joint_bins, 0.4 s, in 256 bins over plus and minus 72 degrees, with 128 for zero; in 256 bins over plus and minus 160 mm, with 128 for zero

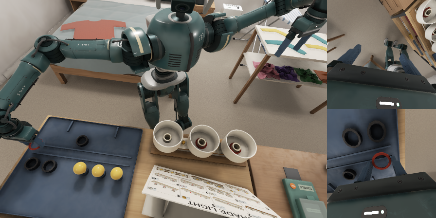R joints 82 115 -99 73 -82 76 -10, 137 -731 75, 0 1 -100, -55 -83 -1, 53. L joints 149 63 -112 102 -57 115 -139, 351 332 402, 0 0 -100, 0 -100 0, 110. Torso joints 435. Base. Camera 609 -397 736, -50 31 -81, 45 89 7

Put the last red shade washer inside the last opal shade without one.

123 135 155 146 124 149 141 99 128 128 128 128 128 128 128 255 127 128 128 128
